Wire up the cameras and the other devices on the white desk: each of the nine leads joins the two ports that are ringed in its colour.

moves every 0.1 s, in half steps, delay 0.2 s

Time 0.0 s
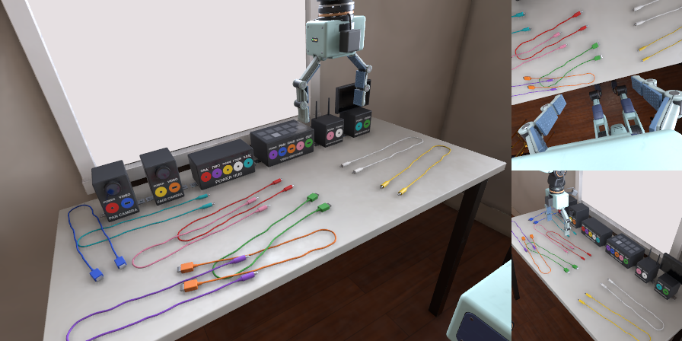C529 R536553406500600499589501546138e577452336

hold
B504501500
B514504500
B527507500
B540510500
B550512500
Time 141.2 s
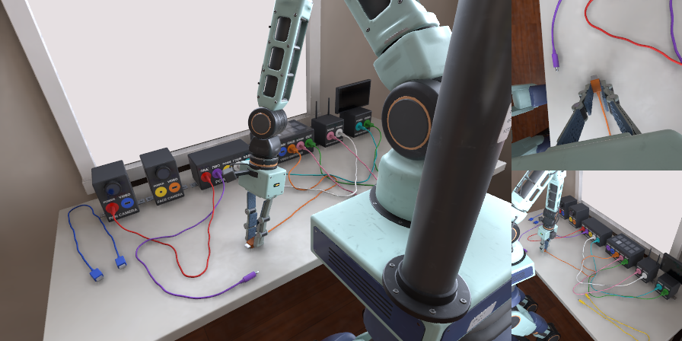C529 R488620390481597482434500575019e533471406

R445420533500536500500
R423436543500552500500
R420464540497564501500
R425486533499570502500
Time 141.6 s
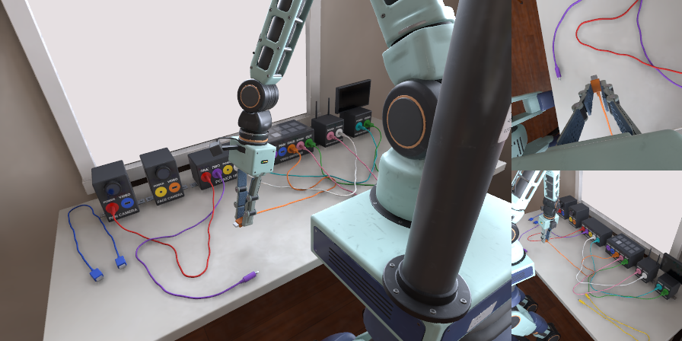C529 R481605394478597486446500584019e540461397

R430498531502570501500
R430500536502566501500
R430500546502568501500
R433500554500570500500
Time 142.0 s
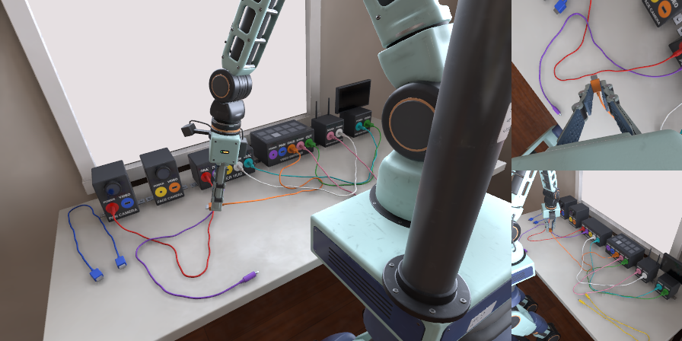C529 R465600402474597497494501600019e529460388

R433500560500572500500
R436500564502572501500e420532448
R438500563502572501500e420540448
R437502560503570499500e421548460
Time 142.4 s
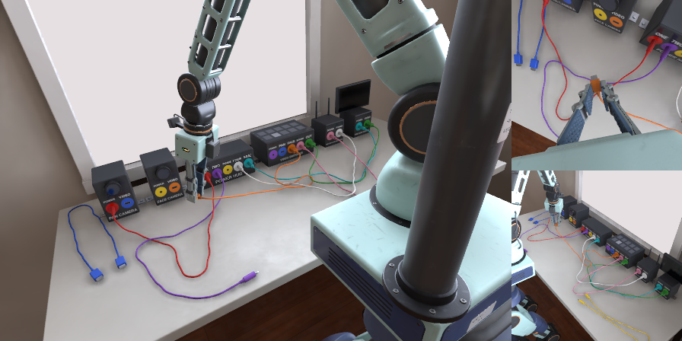C529 R450600414477597510545501589019e514464379

R443516558503562499500e425560477
R453534554502548501500
R469548541501528503500
R483552530
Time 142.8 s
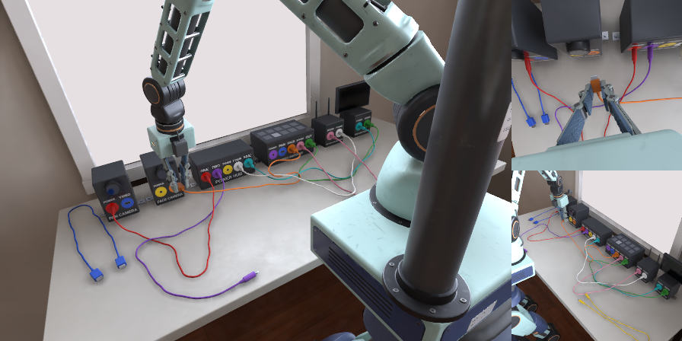C529 R437601427486597520583500556019e496475372

R490534519
R492514514
R496502509
R498500506
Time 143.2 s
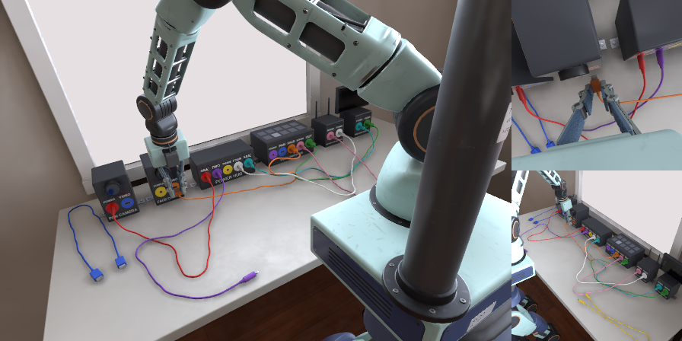C529 R431611434488597522589500545019e489485375

hold
hold
hold
R499500502500502500500
R498500506
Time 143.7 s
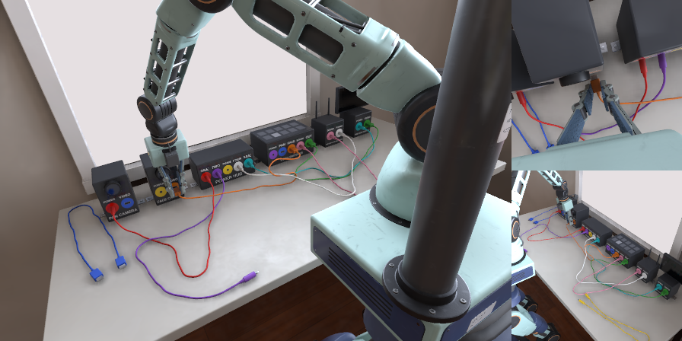C529 R431611436488597522589501545019e489486376

R497500507
R497500507
R494500508
R493500512
